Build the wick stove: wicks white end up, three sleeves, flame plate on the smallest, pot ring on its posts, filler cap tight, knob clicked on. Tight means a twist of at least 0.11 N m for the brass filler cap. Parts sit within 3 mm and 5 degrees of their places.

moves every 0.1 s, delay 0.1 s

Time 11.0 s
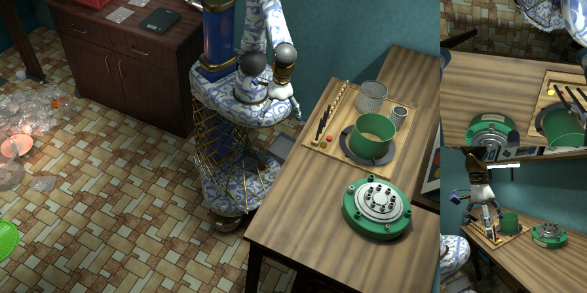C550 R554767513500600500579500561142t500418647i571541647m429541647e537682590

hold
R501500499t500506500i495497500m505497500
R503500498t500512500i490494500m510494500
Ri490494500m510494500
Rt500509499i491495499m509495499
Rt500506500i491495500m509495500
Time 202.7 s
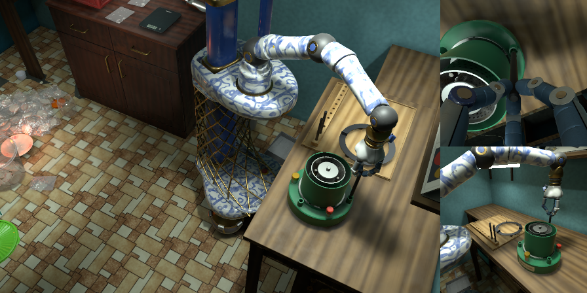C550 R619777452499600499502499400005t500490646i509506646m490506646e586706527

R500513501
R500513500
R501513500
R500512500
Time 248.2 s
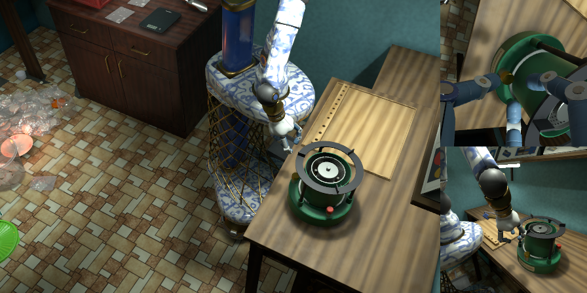C550 R564788489541591492575462447031t500475646i520512645m480512645e561669547

R489544480484476491500
R495539481485481493500e486534449
R502529486490488496500
R508518491
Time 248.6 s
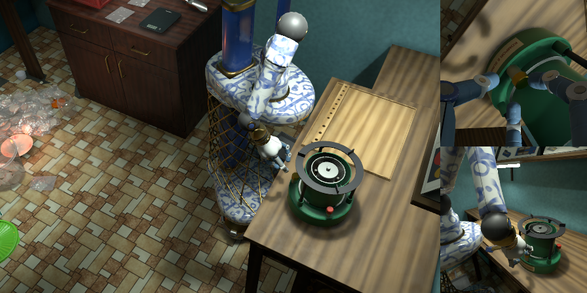C550 R560805481554583490581445481038t500473647i523514646m477513646e557683520

R508508495
hold
hold
hold
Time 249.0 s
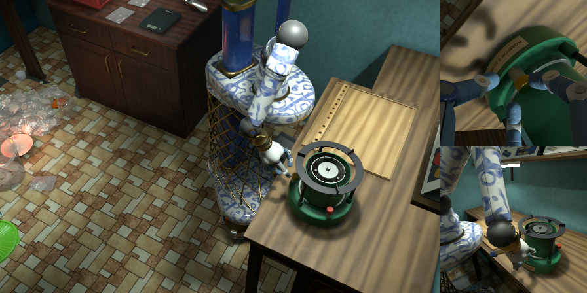C550 R562809479555583489581444484038t500473647i524514646m477513646e557687516

hold
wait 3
R506502498
R512505496
R515506495
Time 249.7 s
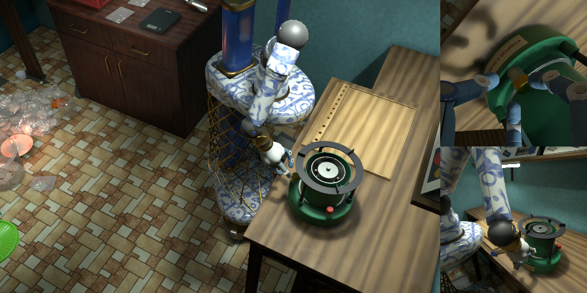C550 R564809478555583489582444484038t500473647i524514646m477513646e557687516

R515506495
R513506496
R511505497
R507503498
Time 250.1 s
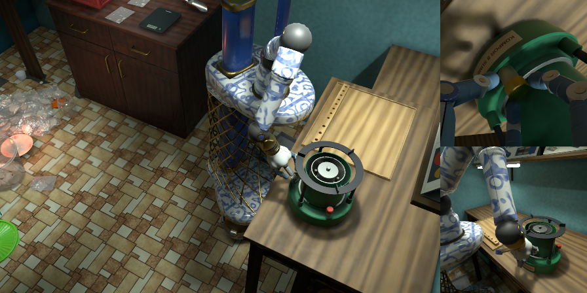C550 R570812477555583489582444484038t500473647i524514646m477513646e560688514

R503501499
hold
Rt500503500i498499500m502499500
Rt500505500i496498500m504498500
Rt500505500
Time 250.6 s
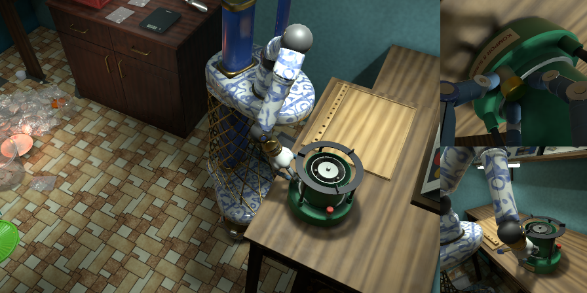C550 R571813476555583489582444484036t500474647i523513646m477513646e561689514

Rt500505500i496498500m504498500
Rt500505500i496498500m504498500
Rt500505500i496497500m504498500
Rt500505497i494496497m506496497
Rt500515492i481489489m519489489
Rt500524486i470483479m529483479
Rt500527485i468481477m531482477
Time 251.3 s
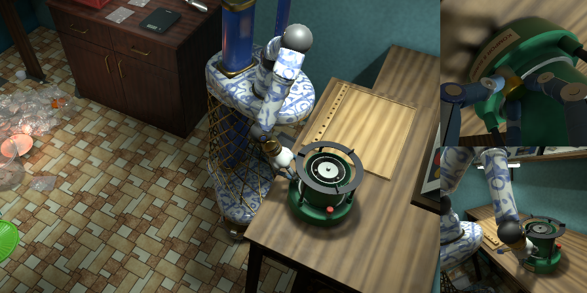C550 R571813476555583489582444484025t500480646i518511646m482510646e561689514

Rt500526485
Rm529482479
Rt500521488i473481480m526483481
Rt500518490i478483483m522485484
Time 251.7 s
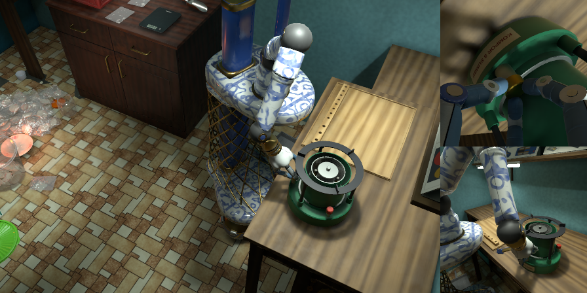C550 R570812476555583489582444484018t500484644i514512645m486510644e560688514

hold
Rt500520489i476482482m524484483
Ri475482481m525484482
Rt500521488i474481480m525483481
R502503501500501500500t500522487i474481479m526483480
R502502501500508500500
R503502501500515499500
R503502502500518499500
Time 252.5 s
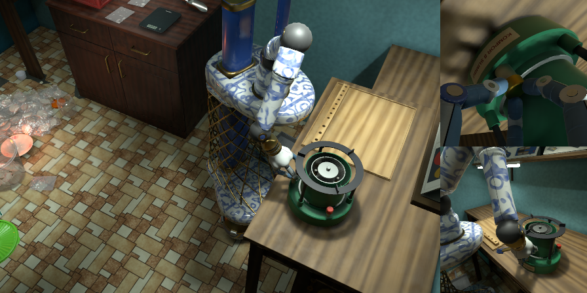C550 R570812476554583487581444481018t500484644i514512645m486510644e560688515

R503502502500519500500
R504502501500519500500
R504502501500519500500
R504502501501520500500
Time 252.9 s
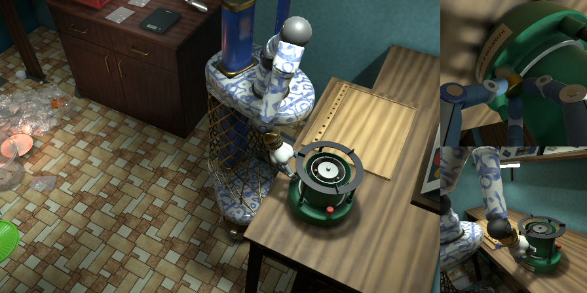C550 R570812477549583473573444460018t500484644i514511645m487510644e560685518

R504502500501520500500
R504502500500518499500
R504503500500515499500
R504503500500509500500
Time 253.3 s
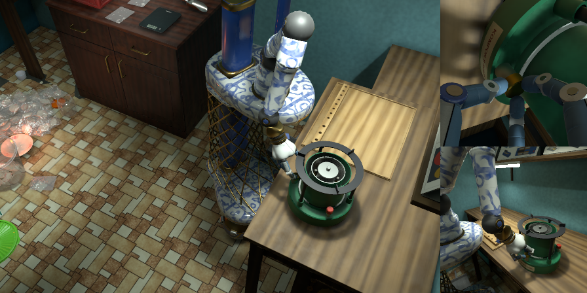C550 R570812477540583461559444442018t500484644i517509645m489511645e562683521

hold
hold
R501500500500500500500t500521488m523480479
hold
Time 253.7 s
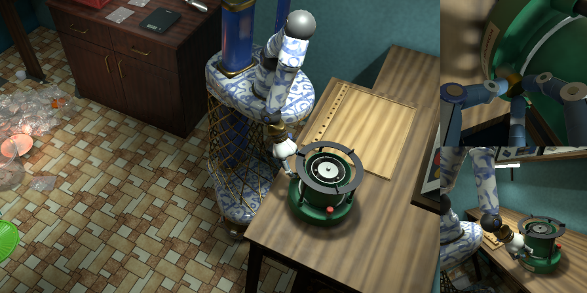C550 R570812477538583458555444438018t500485644i517509645m490512645e563682522

hold
hold
R500500500500500500500
hold
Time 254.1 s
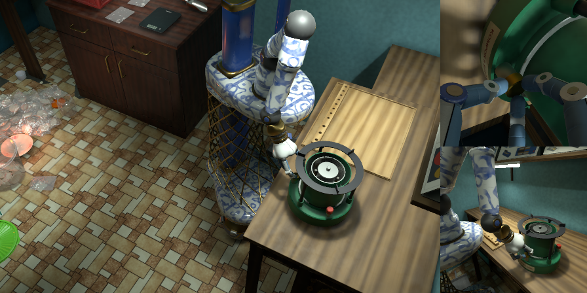C550 R570812477538583459556444439018t500485644i517509645m490512645e563682522

hold
hold
R500500500500500500500
hold
